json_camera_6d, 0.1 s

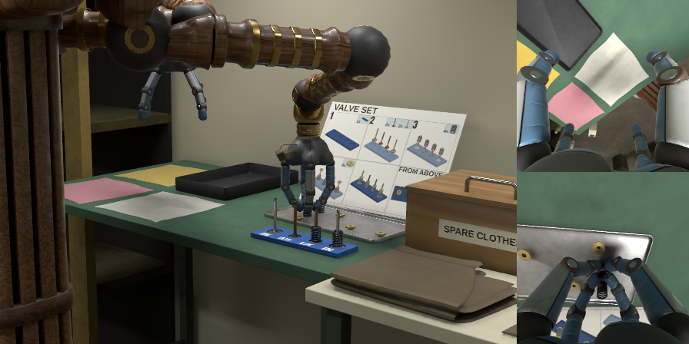R 125 84 2125, 0 98 19, -6 -19 98, 19, tips 0 -18 179, 19 1 179, 0 20 179, -20 0 179. L -229 -166 2248, 0 98 20, 75 13 -65, 195, tips 0 110 179, 110 0 179, 0 -110 179, -110 0 179. Base. Camera 1377, 0 -98 -20
{"right": {"position": [0.125, 0.084, 2.125], "rotation": [-0.998, 0.009, -0.063, -0.064, -0.192, 0.979], "gripper": 0.019, "thumb": [0.000, -0.018, 0.179], "index": [0.019, 0.001, 0.179], "middle": [0.000, 0.020, 0.179], "ring": [-0.020, 0.000, 0.179]}, "left": {"position": [-0.229, -0.166, 2.248], "rotation": [0.660, -0.146, 0.737, 0.751, 0.130, -0.647], "gripper": 0.195, "thumb": [0.000, 0.110, 0.179], "index": [0.110, 0.000, 0.179], "middle": [0.000, -0.110, 0.179], "ring": [-0.110, 0.000, 0.179]}, "base": [0.000, 0.000, 0.000]}

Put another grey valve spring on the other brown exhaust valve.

{"right": {"position": [0.125, 0.074, 2.123], "rotation": [-0.998, 0.009, -0.063, -0.064, -0.192, 0.979], "gripper": 0.004, "thumb": [0.000, -0.013, 0.176], "index": [0.009, 0.000, 0.174], "middle": [0.000, 0.012, 0.175], "ring": [-0.012, 0.000, 0.175]}, "left": {"position": [-0.229, -0.166, 2.248], "rotation": [0.660, -0.146, 0.737, 0.752, 0.130, -0.647], "gripper": 0.195, "thumb": [0.000, 0.110, 0.179], "index": [0.110, 0.000, 0.179], "middle": [0.000, -0.110, 0.179], "ring": [-0.110, 0.000, 0.179]}, "base": [0.000, 0.000, 0.000]}
